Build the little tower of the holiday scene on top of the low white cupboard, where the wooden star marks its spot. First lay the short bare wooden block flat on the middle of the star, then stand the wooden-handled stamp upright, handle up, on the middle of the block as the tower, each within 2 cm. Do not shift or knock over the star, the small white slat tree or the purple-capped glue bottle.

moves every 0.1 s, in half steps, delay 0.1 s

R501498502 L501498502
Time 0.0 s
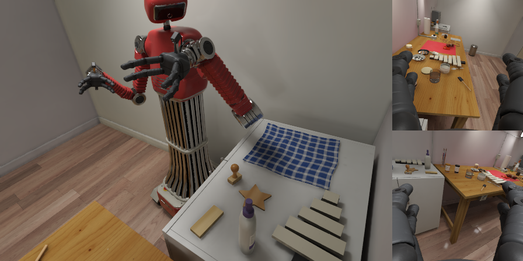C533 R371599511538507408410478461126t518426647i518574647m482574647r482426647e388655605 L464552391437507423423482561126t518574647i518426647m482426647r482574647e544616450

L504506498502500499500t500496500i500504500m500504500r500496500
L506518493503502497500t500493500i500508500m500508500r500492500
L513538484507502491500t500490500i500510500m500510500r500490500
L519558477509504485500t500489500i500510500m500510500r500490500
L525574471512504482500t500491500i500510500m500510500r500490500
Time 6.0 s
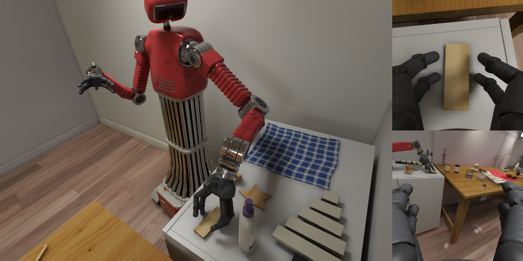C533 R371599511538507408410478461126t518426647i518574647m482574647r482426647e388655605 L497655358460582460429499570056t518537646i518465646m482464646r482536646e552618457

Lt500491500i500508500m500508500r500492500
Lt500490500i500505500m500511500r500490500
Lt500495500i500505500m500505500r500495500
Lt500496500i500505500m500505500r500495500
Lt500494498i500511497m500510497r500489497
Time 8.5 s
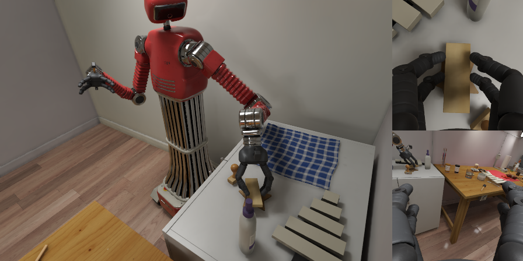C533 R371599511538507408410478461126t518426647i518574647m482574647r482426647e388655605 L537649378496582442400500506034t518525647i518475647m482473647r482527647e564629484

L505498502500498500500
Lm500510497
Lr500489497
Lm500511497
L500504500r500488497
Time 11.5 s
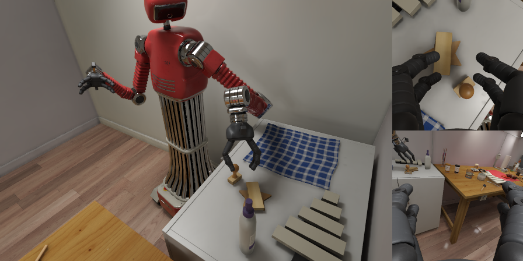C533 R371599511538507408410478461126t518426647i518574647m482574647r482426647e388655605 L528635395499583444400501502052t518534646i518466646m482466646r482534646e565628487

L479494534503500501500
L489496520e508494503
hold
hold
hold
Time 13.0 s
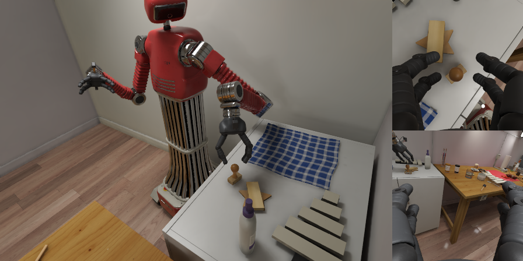C533 R371599511538507408410478461126t518426647i518574647m482574647r482426647e388655605 L524634401499584445400500502052t518534646i518466646m482466646r482534646e566628489

L501530497t500498500i500501500m500501500r500499500
L501538497t500495499i500506499m500507499r500494499
L503536497t500489497i500515496m500516496r500484496
L504528498t500497501i500503501m500503501r500497501
L502518499t500497501i500503501m500502501r500497501
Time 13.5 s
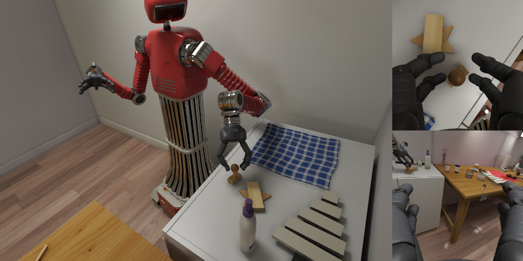C533 R371599511538507408410478461126t518426647i518574647m482574647r482426647e388655605 L524642400499584445400500502038t518527645i518474645m482474645r482526645e566630492

L500508500t500499502i500500502m500495502r500505502
Lt500496501i500503501
Lt500496500i500504500
Lt500498500i500502500m500503500r500497500
Lt500489496i500516494m500518495r500482495
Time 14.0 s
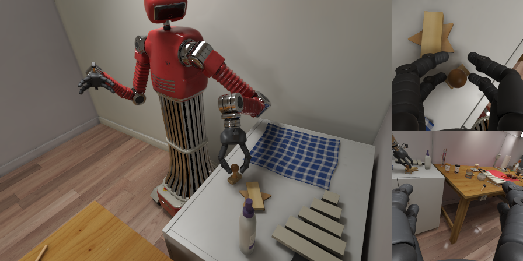C533 R371599511538507408410478461126t518426647i518574647m482574647r482426647e388655605 L525644400499584446400500502026t518521647i518479647m482474646r482526646e566631494

Lt500499500i500501500m500500501r500500501
Lt500499501i500499501m500499501r500501501
Lt500496499i500506499m500511497r500489497
Lt500485494i500521491m500525490r500475490
Lt500483493i500524489m500527489r500474489
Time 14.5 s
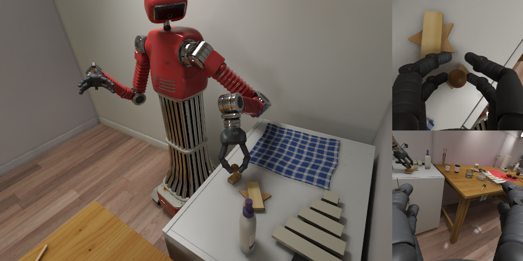C533 R371599511538507408410478461126t518426647i518574647m482574647r482426647e388655605 L525644400499584446400500502013t518515645i518487645m482479646r482521646e566631494

Lt500507503i500490504m500502501r500498501
L501494502t500511504i500485506
L501484502m500502501
L501470497t500504501m500504500r500496500
L505452487500496500500
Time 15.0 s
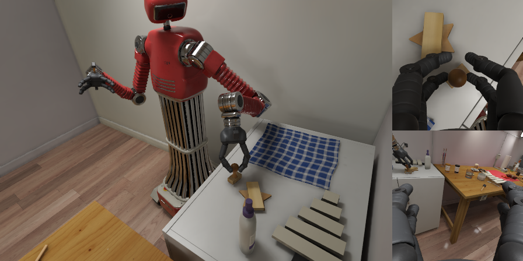C533 R371599511538507408410478461126t518426647i518574647m482574647r482426647e388655605 L525643400499584446400500502019t518518646i518483647m482479648r482521648e566630493

L515442472500494500500m500505499r500495499
L530454447500494500500m500505498r500495498
L542474427498494501500m500506498r500494498
L544492422497494499500e494482459
L537502433499494498500m500506498r500494498e493488466
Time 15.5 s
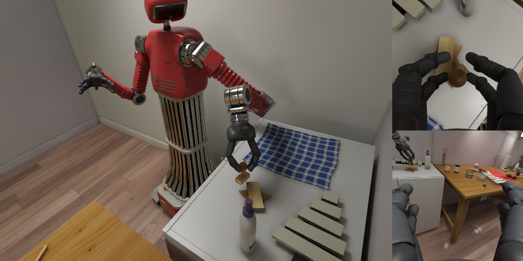C533 R371599511538507408410478461126t518426647i518574647m482574647r482426647e388655605 L531633388501584445400500497021t518519647i518482647m482479648r482521648e567624483

L527504450500494500500m500507498r500493498
L518502471m500507497r500493497
L509500485r500492497
Lm500508497
hold
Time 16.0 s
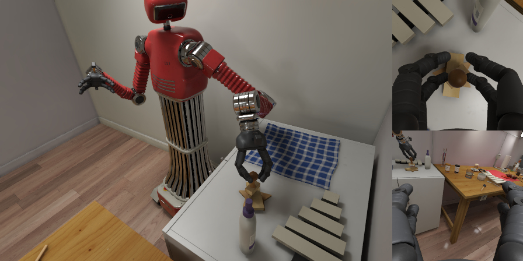C533 R372599511538507408410478461126t518426647i518574647m482574647r482426647e388655605 L537634379503584445400500494021t518519647i518482647m482479647r482521647e566622477

Lr500492497
Lm500509497r500491497
hold
L504500500
L511506500m500510497r500490497
L513514501
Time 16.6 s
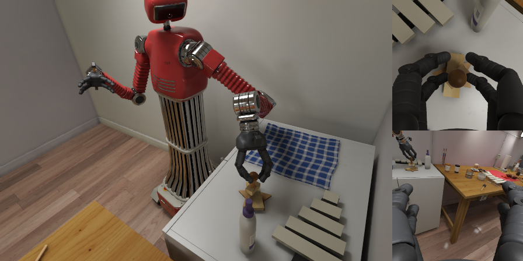C533 R371599511538507408410478461126t518426647i518574647m482574647r482426647e388655605 L537634379503584445400500494021t518519647i518482647m482479647r482520647e566622477

L511520500
L504518500m500511497
L503516501t500501500i500499500
L500510500t500504500i500495500m500507497r500493497
L500502500t500508500i500492500m500503498r500498498
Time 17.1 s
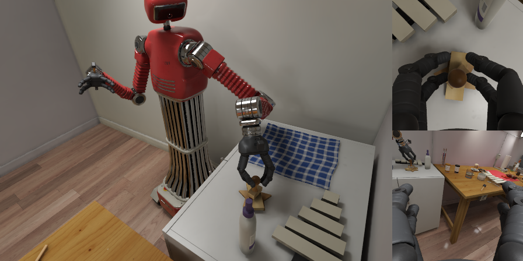C533 R371599511538507408410478461126t518426647i518574647m482574647r482426647e388655605 L539639379503584445400500494022t518519647i518481647m482479647r482520647e566624480

Lt500510500i500489500m500498498r500503498
Lt500511500i500488500m500492499r500508499
Lt500511500i500488500m500486499r500513499
L503496501t500511500i500488500m500483501r500517501
Lt500508500m500486501
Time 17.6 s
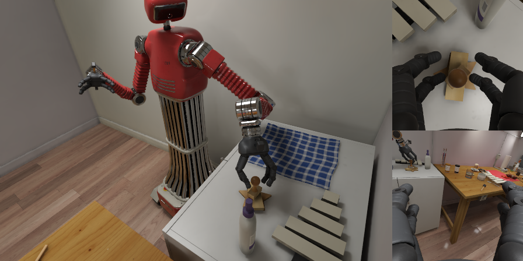C533 R371599511538507408410478461126t518426647i518574647m482574647r482426647e388655605 L539640378503584445400500494048t518532647i518468647m482473645r482527645e566624480

L501496502t500499500i500500499m500497501r500503501
L500490506t500500499i500499500m500498501r500502501
L500478511t500503500i500497500m500496501r500504501
L498464522t500509500i500492500m500492500r500508500
L498450533t500510501i500491500m500491500r500509500
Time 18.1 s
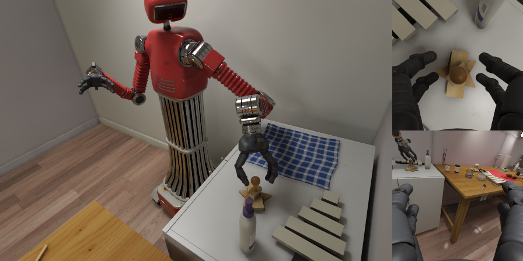C533 R371599511538507408410478461126t518426647i518574647m482574647r482426647e388655605 L539637380503584445400500494063t518540646i518460647m482460647r482540647e566623480

L498436544t500507500i500493500
L498428553e516484507
L497432551e523472508
L497440546e527466508
L499456535e525468507
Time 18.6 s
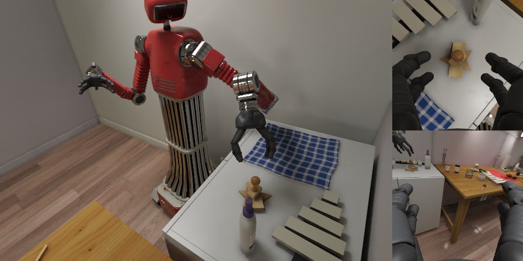C533 R371599511538507408410478461126t518426647i518574647m482574647r482426647e388655605 L538621392503583445400500494080t518548647i518453647m482453647r482547647e570620482

L499470524e519476505
L500482511e510486503
hold
hold
hold
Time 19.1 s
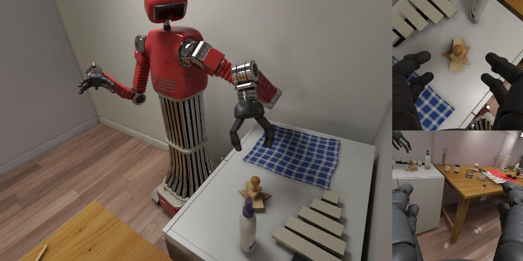C533 R371599511538507408410478461126t518426647i518574647m482574647r482426647e388655605 L538616396503584445400500494080t518548647i518453647m482453647r482547647e573615483

hold
hold
hold
hold
hold
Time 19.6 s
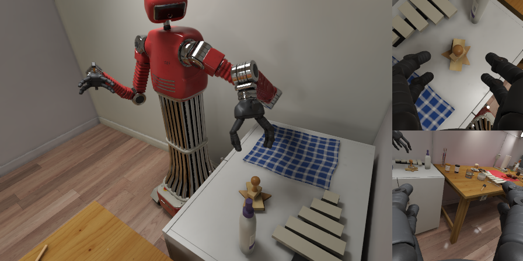C533 R371599511538507408410478461126t518426647i518574647m482574647r482426647e388655605 L538616396503584445400500494080t518548647i518453647m482453647r482547647e573615483

hold
hold
hold
hold
hold
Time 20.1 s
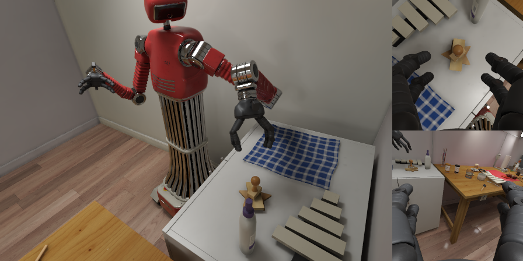C533 R371599511538507408410478461126t518426647i518574647m482574647r482426647e388655605 L538616396503584445400500494080t518548647i518453647m482453647r482547647e573615483

done
